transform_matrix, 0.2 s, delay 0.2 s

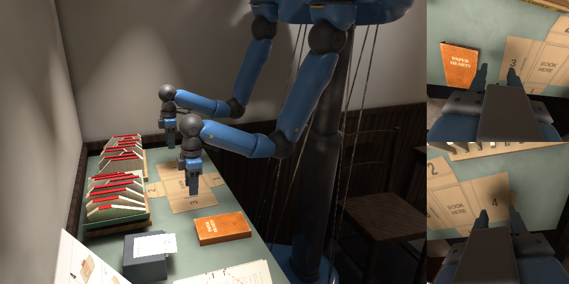R 520 -192 114, 2 4 -100, 0 -100 -4, 47. L 518 182 114, 2 -5 -100, -1 -100 5, 46. Base. Camera 715 1065 680, -27 -87 -41, -95 30 -1
right matrix: 1.000 0.000 0.024 0.520 -0.001 -0.999 0.042 -0.192 0.024 -0.042 -0.999 0.114; gripper: 0.047
left matrix: 1.000 -0.009 0.024 0.518 -0.008 -0.999 -0.049 0.182 0.025 0.048 -0.999 0.114; gripper: 0.046
base: 0.000 0.000 0.000

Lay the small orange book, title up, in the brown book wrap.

right matrix: 0.998 -0.006 0.063 0.504 -0.012 -0.994 0.107 -0.098 0.062 -0.108 -0.992 0.105; gripper: 0.000
left matrix: 0.998 -0.029 0.055 0.504 -0.023 -0.994 -0.109 0.224 0.058 0.108 -0.993 0.104; gripper: 0.000
